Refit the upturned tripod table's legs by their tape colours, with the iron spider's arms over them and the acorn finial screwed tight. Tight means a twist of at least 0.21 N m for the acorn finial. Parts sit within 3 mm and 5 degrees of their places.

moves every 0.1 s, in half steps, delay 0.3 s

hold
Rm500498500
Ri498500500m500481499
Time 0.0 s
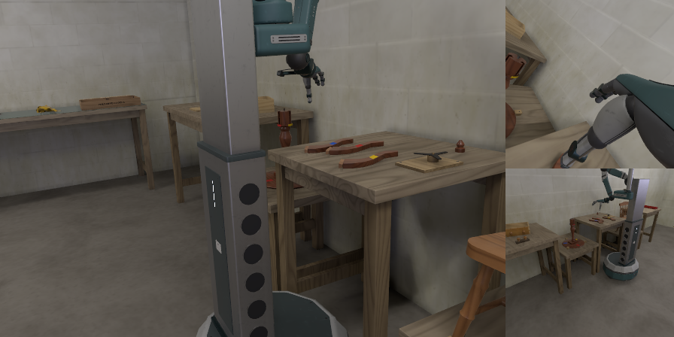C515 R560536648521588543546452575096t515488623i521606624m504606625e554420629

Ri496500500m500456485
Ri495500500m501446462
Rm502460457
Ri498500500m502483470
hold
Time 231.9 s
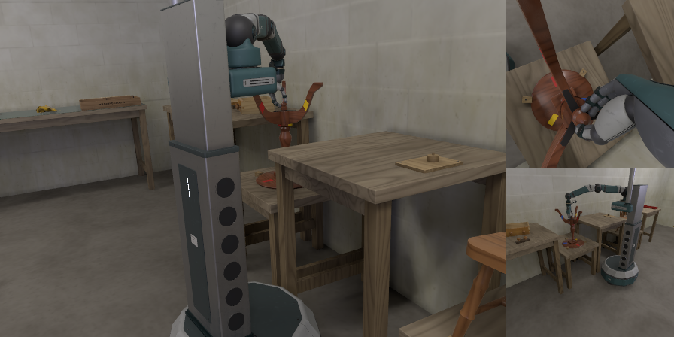C515 R535554740533581452457559569023t515529624i523565625m506569625e512474664

R518502495496622505500
R517502493494620506500
R514502490494620505500t500505499i500498499
R511502485497620503500
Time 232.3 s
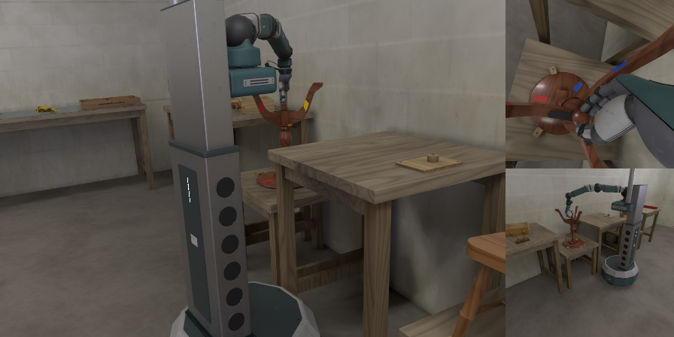C515 R536554740483582446525557578022t515530624i524565625m507569625e517472662

R507502483497618501500
R503502482497616501500
R499502483497616501500
R495502484500614500500
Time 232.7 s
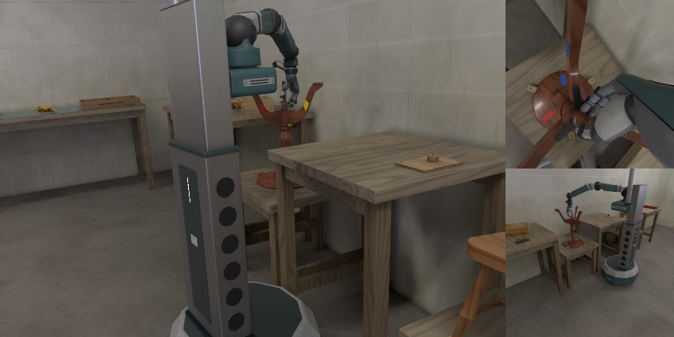C515 R538554740445580478574560531022t515529624i524564625m507569625e519463660

R492502485500610500500
R489502488497608501500t501507498i499497499m499496499
R487502489497608501500
R485502493498608499500t501506499i500498500m500497500
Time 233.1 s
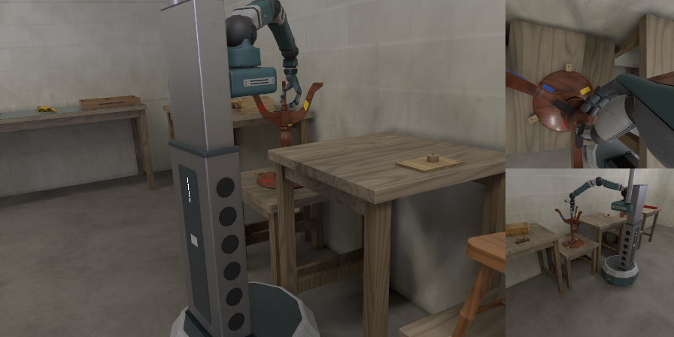C515 R538554738446580527572560465022t515529624i524564625m507569624e517452657

R485500495500604500500
R485502500500588500500t501508498m500496499
R489502501500566500500
R493502502500536500500t501506498
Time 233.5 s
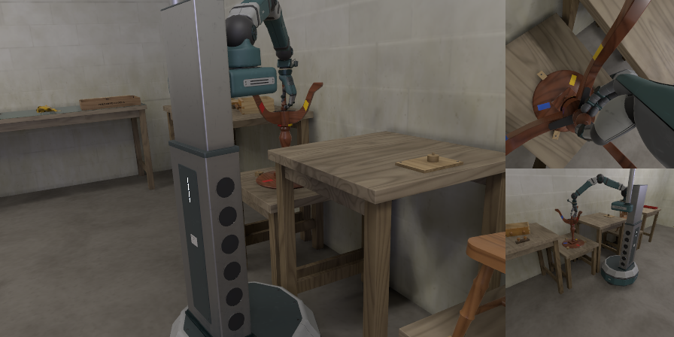C515 R537554737481580557526560424022t515529624i524564625m506569625e513448656

hold
Rt501508498i499497499
Rt501510498m500495499
Rt501508498m500496499
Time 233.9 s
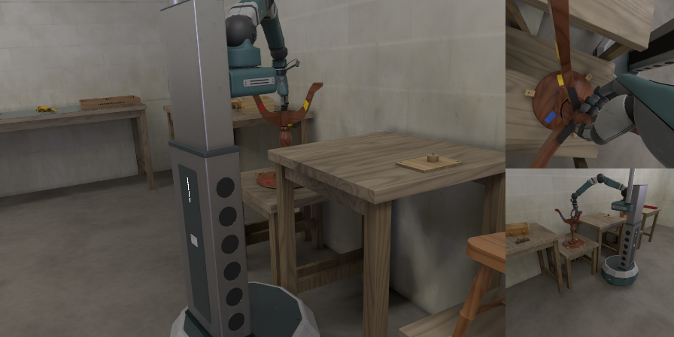C515 R536554737505580560494560420022t515529624i524564625m507568625e512448657

R499498504t500502500i500499500m500499500
R499496504500496500500t500499500i500501500m500501500
R501494503500476500500t500496500i500503500m500503500
R506494502500450500500t500494500i500505500m500505500
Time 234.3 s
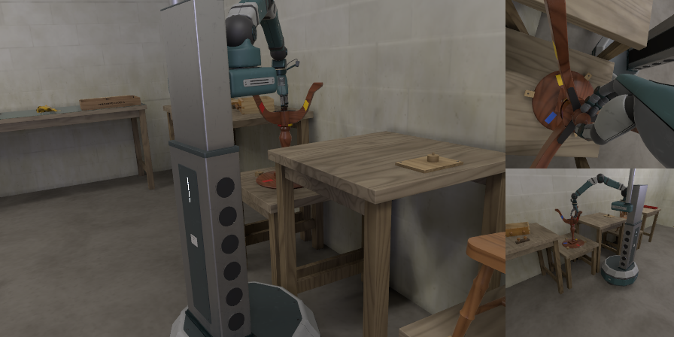C515 R536554737505580560494560420022t515529624i524564625m507569625e512448657

R510496501500422500500t500493500i500507500m500505500
R511498504502404501500t500495500i500506500m500502500
R513498506502394501500t500497500
R510498507500392500500t500498500i500501500
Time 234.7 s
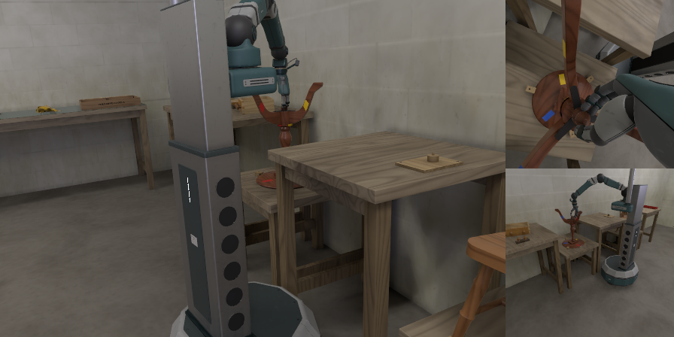C515 R536553738490580559513560421031t515525624i524569625m507573625e513448656

R508500509500392500500
R507500513502390501500
R504500514502388501500
R500500513500386500500
